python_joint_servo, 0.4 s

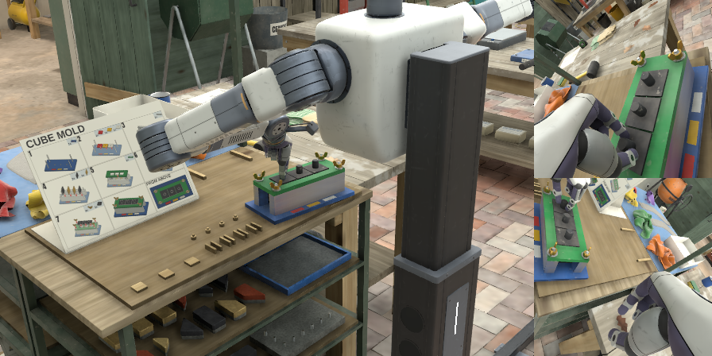R joints 41 100 -65 121 106 -31 -33, 389 -383 203, 0 0 -100, 75 67 0, 11, tips 15 29 125, 15 66 126, 7 44 74, -10 40 66, -21 39 60. L joints 59 29 -93 117 28 -59 47, 411 -40 117, 5 -1 -100, -62 78 -4, 7, tips 17 -30 124, 16 -60 127, 7 -45 63, -10 -43 56, -22 -42 51. Torso joints 815. Base. Camera -837 1092 861, 69 -59 -41, -67 -75 -4
right.servo_j([0.707, 1.752, -1.140, 2.109, 1.843, -0.545, -0.579])
right.gripper.move(0.011)
right.move_thumb(0.015, 0.029, 0.125)
right.move_index(0.015, 0.066, 0.126)
right.move_middle(0.007, 0.044, 0.074)
right.move_ring(-0.010, 0.040, 0.066)
right.move_little(-0.021, 0.039, 0.060)
left.servo_j([1.028, 0.506, -1.626, 2.050, 0.497, -1.025, 0.818])
left.gripper.move(0.007)
left.move_thumb(0.017, -0.030, 0.124)
left.move_index(0.016, -0.060, 0.127)
left.move_middle(0.007, -0.045, 0.063)
left.move_ring(-0.010, -0.043, 0.056)
left.move_little(-0.022, -0.042, 0.051)
torso.move(0.815)
base.move(0.000, 0.000, 0.000)

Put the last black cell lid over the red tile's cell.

right.move_thumb(0.015, 0.028, 0.125)
right.move_index(0.015, 0.065, 0.126)
right.move_middle(0.007, 0.044, 0.073)
left.gripper.move(0.032)
left.move_thumb(0.015, -0.014, 0.124)
left.move_index(0.015, -0.078, 0.125)
left.move_middle(0.007, -0.044, 0.069)
left.move_ring(-0.010, -0.041, 0.060)
left.move_little(-0.022, -0.040, 0.055)
